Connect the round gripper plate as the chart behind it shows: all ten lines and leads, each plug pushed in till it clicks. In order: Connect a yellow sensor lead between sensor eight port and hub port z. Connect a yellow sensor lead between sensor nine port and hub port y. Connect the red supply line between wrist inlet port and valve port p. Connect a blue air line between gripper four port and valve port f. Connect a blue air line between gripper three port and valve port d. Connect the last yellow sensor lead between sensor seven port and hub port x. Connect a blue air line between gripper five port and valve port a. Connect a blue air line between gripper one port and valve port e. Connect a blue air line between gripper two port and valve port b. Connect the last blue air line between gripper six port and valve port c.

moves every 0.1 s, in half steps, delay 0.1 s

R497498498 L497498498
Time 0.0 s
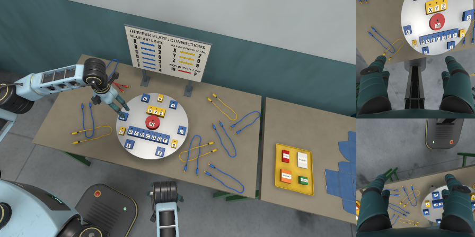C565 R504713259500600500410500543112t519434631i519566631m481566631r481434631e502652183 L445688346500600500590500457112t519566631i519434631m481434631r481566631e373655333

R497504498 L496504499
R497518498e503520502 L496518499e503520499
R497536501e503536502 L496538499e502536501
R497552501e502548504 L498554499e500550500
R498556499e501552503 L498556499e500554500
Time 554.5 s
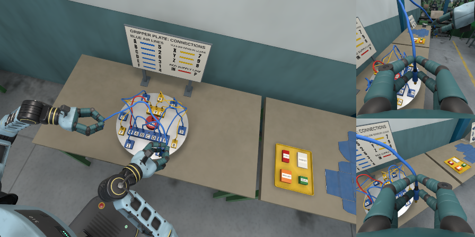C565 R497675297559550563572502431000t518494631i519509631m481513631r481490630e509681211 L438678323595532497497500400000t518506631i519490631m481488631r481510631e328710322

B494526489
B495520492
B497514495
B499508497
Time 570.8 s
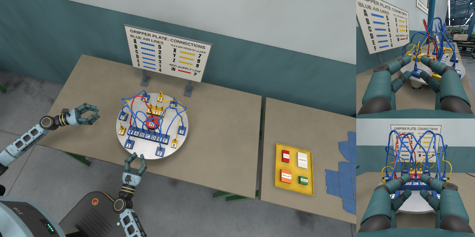C565 R471739303523498597597498477018t519483631i519517631m481517631r481483631e494718186 L411734361596498529529501404017t518517631i519483631m481483631r481517631e306741289

R496478481 L486466493
hold
hold
hold
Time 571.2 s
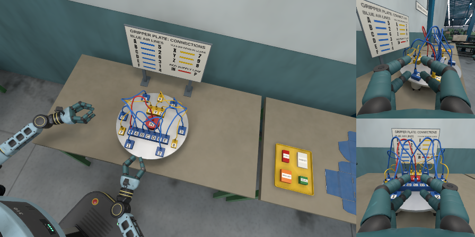C565 R470737301523498597597498477018t519483631i519517631m481517631r481483631e495717184 L409730360596497529529501404017t518517631i519483631m481483631r481517631e303739289

hold
L498498499
hold
hold
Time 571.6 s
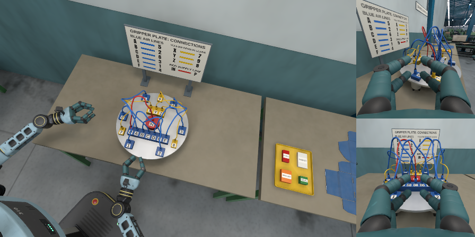C565 R470737301523498597597498477018t519483631i519517631m481517631r481483631e495717184 L409730360596497529529501404017t518517631i519483631m481483631r481517631e303740289

hold
hold
hold
hold
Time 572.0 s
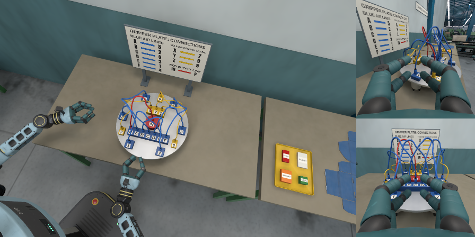C565 R470737301523498597597498477018t519483631i519517631m481517631r481483631e495717184 L409730360596497529529501404017t518517631i519483631m481483631r481517631e303740289

done
